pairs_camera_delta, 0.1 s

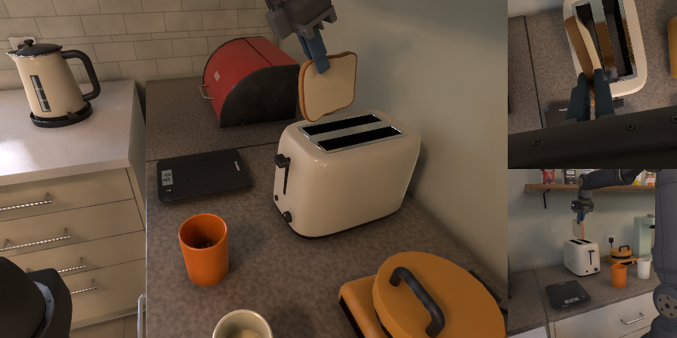R 108 -175 495, 46 59 66, 37 55 -75, 8. Camera 471, 1 -80 -59

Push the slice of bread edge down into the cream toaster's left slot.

position x=+7 y=+0 z=+4 grip=+1
